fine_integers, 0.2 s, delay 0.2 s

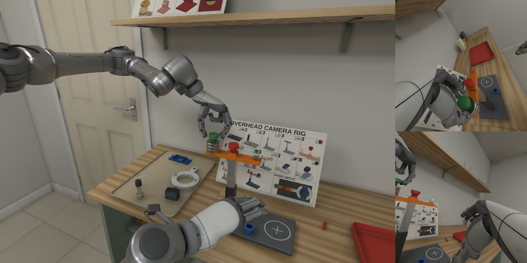R 709 79 224, 46 59 -66, 75 14 64, 104, tips 9 -10 133, 25 112 135, 6 113 135, -11 113 131. L 655 337 333, 0 -1 -100, -100 -9 0, 40, tips 14 -23 134, 26 -79 135, 7 -78 135, -11 -43 71. Base. Camera 640 -343 624, -5 92 -38, 100 5 -1
70852,7870,22429,15823,23346,12676,10370,876,-1001,13306,2485,11234,13489,646,11277,13532,-1136,11320,13131,65505,33737,33274,23106,-21120,83,3989,1399,-2252,13377,2558,-7890,13515,717,-7831,13549,-1111,-4309,7111,0,0,0

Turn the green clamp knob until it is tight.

70871,7820,22402,15832,23346,12680,10370,877,-993,13308,2491,11221,13493,655,11266,13535,-1140,11305,13136,65639,33663,33260,29005,-11839,-16,2707,1446,-2838,13378,2557,-7162,13515,717,-6964,13500,-1113,-4308,7126,4,6,-2
